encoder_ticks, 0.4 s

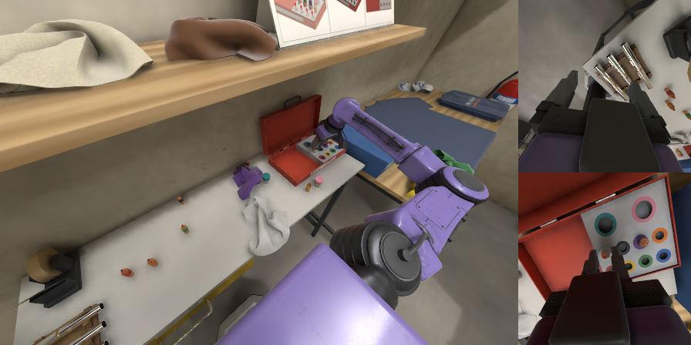R joints 111 105 75 98 -69 -91 31, 426 -615 72, 34 -6 -94, -18 -98 0, 26. L joints 136 105 63 136 39 144 -162, 319 380 121, -1 0 -100, 64 -77 0, 94. Torso joints 669. Base. Head -38 48. Camera 112 -49 553, 53 -41 -74, -62 -79 0
3315,3243,2907,3162,1267,1009,2395,26,3601,3242,2765,3591,2495,3683,202,94,669,0,0,2048,1615,2594

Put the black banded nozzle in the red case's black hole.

3328,3233,2949,3155,1304,938,2424,26,3601,3241,2765,3591,2495,3683,203,94,669,0,0,2048,1615,2594
